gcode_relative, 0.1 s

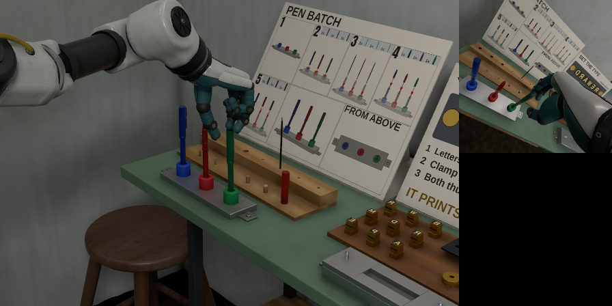R 428 -479 157, 11 -3 -99, 95 -28 11, 22, tips 14 28 125, 24 64 125, 6 65 125, -10 41 66, -22 39 59. Base. Camera -444 -1088 579, 75 52 -40, 57 -82 0

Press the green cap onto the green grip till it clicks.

G91 G1 X0.3 Y-0.3 Z0.0 A0.0 B0.0 C0.0 S23.0
